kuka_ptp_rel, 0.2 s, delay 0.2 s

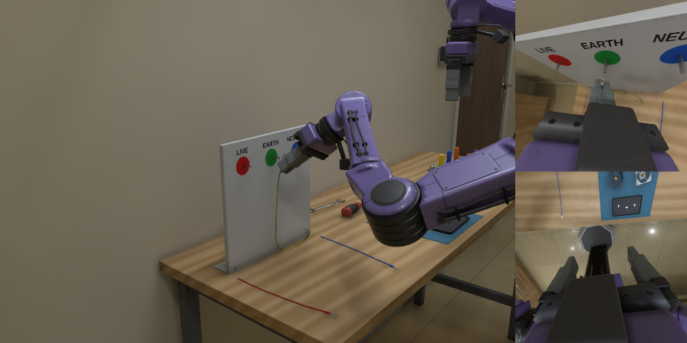R joints 138 43 82 117 92 119 -147, 341 -112 1202, 0 0 -100, 0 -100 0, 94. L joints 58 36 128 105 -15 111 173, 643 197 1048, 74 21 -64, -10 -91 -41, 4. Torso joints 765. Camera 23 1101 1340, 59 -76 -27, -79 -61 -3

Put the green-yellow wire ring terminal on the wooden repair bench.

R: PTP_REL {A1 0.02, A2 -0.04, A3 0.05, A4 0.03, A5 0.03, A6 0.00, A7 0.09}
L: PTP_REL {A1 1.30, A2 2.54, A3 -1.53, A4 2.84, A5 2.03, A6 2.99, A7 -4.78}
L: GRIP(0.0)
